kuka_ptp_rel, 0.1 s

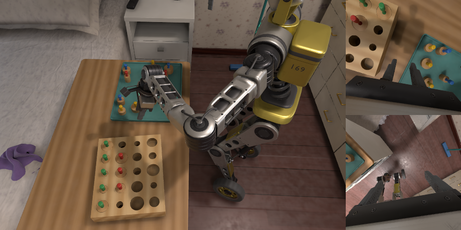R joints -25 132 30 115 124 -74 40, 379 -270 250, 0 0 -100, 0 -100 0, 110. L joints 75 79 -81 116 -113 82 -102, 417 396 112, 24 20 -95, 63 -78 0, 36. Torso joints 415. Base. Camera 13 878 923, 28 -53 -80, -89 -46 -1

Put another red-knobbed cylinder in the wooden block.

L: PTP_REL {A1 0.43, A2 -3.14, A3 -0.40, A4 0.93, A5 -0.48, A6 0.84, A7 1.33}
